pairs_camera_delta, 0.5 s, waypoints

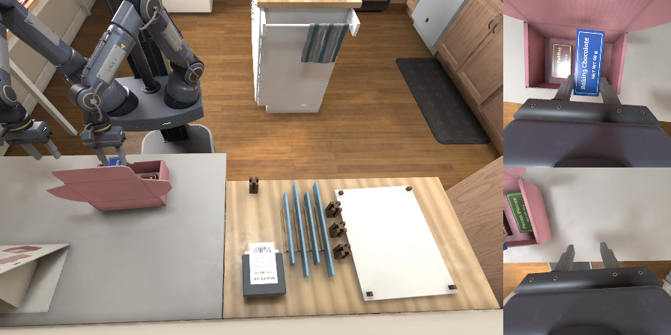R -670 -40 814, 0 65 76, -100 7 -6, 49. L -458 -18 830, 2 80 60, -100 7 -6, 50. Base. Camera 839, 2 -51 -86

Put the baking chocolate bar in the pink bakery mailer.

R: position x=+0 y=+0 z=+0 | L: position x=-19 y=+6 z=-1 rotation rx=-0.2 ry=-0.1 rz=+0.1 grip=-2 | base forward=+0 left=+0 turn_left=+0.0
